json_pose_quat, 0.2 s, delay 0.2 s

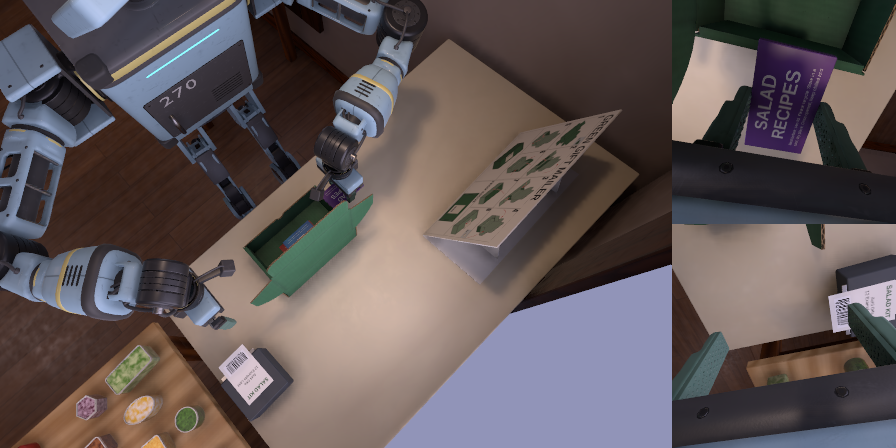R 520 -263 241, 0 -1 -100, 100 8 0, 110. L 450 124 121, -1 -2 -100, -100 -7 1, 57. Base. Camera 805 -74 1049, -30 13 -95, 62 78 -9
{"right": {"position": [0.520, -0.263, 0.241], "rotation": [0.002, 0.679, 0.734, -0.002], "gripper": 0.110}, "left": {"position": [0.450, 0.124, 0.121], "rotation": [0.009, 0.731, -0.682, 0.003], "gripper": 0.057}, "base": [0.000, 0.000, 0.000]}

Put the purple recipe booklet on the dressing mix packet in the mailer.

{"right": {"position": [0.519, -0.263, 0.241]}, "left": {"position": [0.456, 0.026, 0.120], "rotation": [0.009, 0.731, -0.682, 0.004], "gripper": 0.040}}
